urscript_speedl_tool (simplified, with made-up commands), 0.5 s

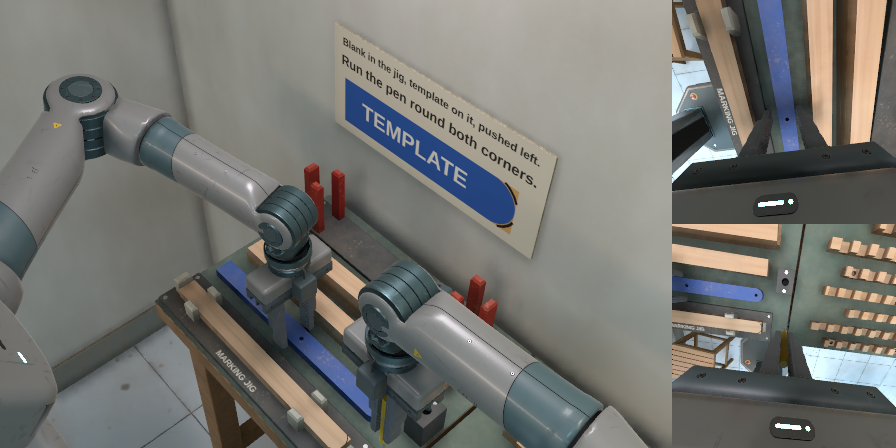R 60 925 528, -2 100 -1, 66 1 -76, 12. L -74 1029 762, 0 100 1, 75 0 66, 44. Base. Camera 1861, 0 72 70, 100 1 0

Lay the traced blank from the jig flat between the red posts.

right: speedl(in_tool([-0.001, 0.000, 0.000, 0.00, 0.00, 0.00]), a=5)
right: rq_move(254)
left: speedl(in_tool([-0.004, -0.134, 0.006, 0.00, 0.00, 0.02]), a=5)
left: rq_move(168)
set_base([0.000, 0.000, 0.000])
